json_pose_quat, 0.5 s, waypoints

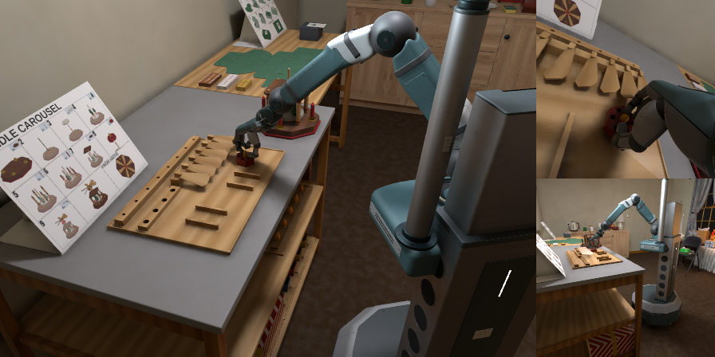R 454 481 790, -12 12 -98, 82 58 -3, 10, tips 17 26 106, 18 59 108, 6 43 75. Base. Camera -701 617 1486, 82 -15 -56, -18 -98 -1
{"arm": {"position": [0.454, 0.481, 0.790], "rotation": [0.083, -0.460, -0.884, -0.027], "gripper": 0.010, "thumb": [0.017, 0.026, 0.106], "index": [0.018, 0.059, 0.108], "middle": [0.006, 0.043, 0.075]}, "base": [0.000, 0.000, 0.000]}

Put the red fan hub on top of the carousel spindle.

{"arm": {"rotation": [0.083, -0.459, -0.884, -0.028], "gripper": 0.006, "thumb": [0.017, 0.027, 0.106], "index": [0.019, 0.051, 0.108]}}
